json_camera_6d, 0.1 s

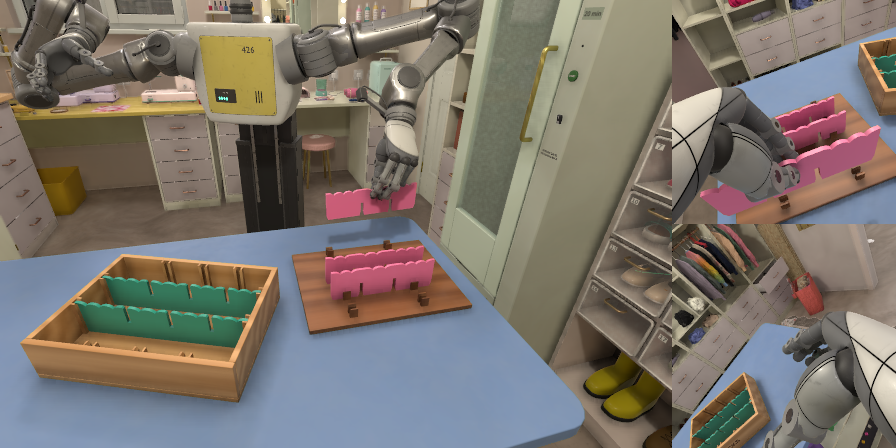R -547 -310 764, 67 67 -32, -72 49 -49, 104, tips 9 -10 133, 25 112 135, 7 113 135, -11 113 131. L 86 -68 755, -35 86 38, -25 -48 84, 1, tips 17 -41 134, 25 -58 135, 7 -58 135, -11 -46 60. Base. Camera 454, 1 -87 -49
{"right": {"position": [-0.547, -0.310, 0.764], "rotation": [0.171, -0.555, -0.814, -0.724, 0.490, -0.486], "gripper": 0.104, "thumb": [0.009, -0.010, 0.133], "index": [0.025, 0.112, 0.135], "middle": [0.007, 0.113, 0.135], "ring": [-0.011, 0.113, 0.131]}, "left": {"position": [0.086, -0.068, 0.755], "rotation": [-0.904, -0.194, -0.381, -0.252, -0.477, 0.842], "gripper": 0.001, "thumb": [0.017, -0.041, 0.134], "index": [0.025, -0.058, 0.135], "middle": [0.007, -0.058, 0.135], "ring": [-0.011, -0.046, 0.060]}, "base": [0.000, 0.000, 0.000]}

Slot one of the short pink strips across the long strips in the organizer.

{"right": {"position": [-0.547, -0.310, 0.764], "rotation": [0.169, -0.555, -0.814, -0.724, 0.491, -0.485], "gripper": 0.104, "thumb": [0.009, -0.010, 0.133], "index": [0.025, 0.112, 0.135], "middle": [0.007, 0.113, 0.135], "ring": [-0.011, 0.113, 0.131]}, "left": {"position": [0.076, -0.066, 0.745], "rotation": [-0.900, -0.187, -0.394, -0.269, -0.472, 0.839], "gripper": 0.000, "thumb": [0.018, -0.051, 0.130], "index": [0.024, -0.053, 0.133], "middle": [0.007, -0.054, 0.133], "ring": [-0.011, -0.046, 0.060]}, "base": [0.000, 0.000, 0.000]}
